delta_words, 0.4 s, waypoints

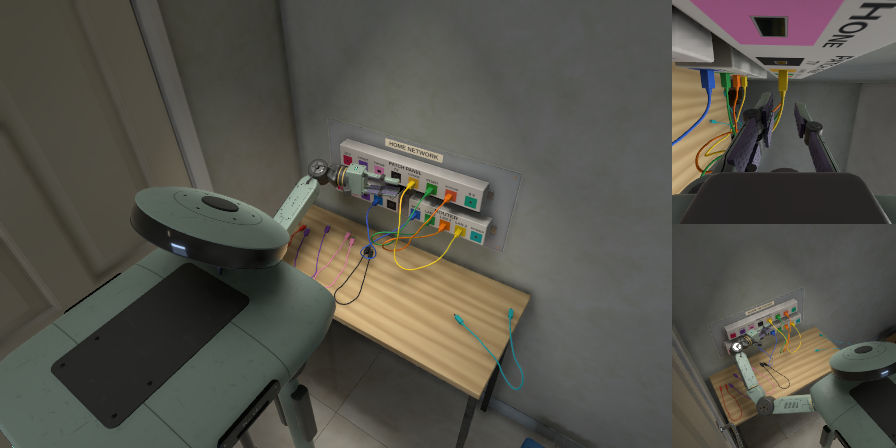R 127 814 1120, 93 3 -36, 3 -100 0, 27. Base. Camera 1123, -4 65 76, 100 6 0

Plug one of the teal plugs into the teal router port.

R left 17 up 34 near 50 tipaway 7 tipleft 17 B500500500
